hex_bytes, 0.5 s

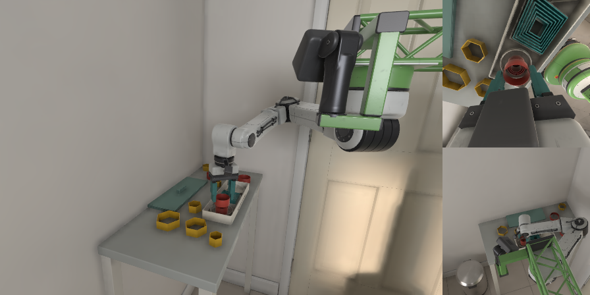R 17 364 705, -1 100 0, 95 1 32, 55. Camera 434, 1 25 97, 100 -4 0

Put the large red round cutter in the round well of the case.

8027FD9748008007FF737
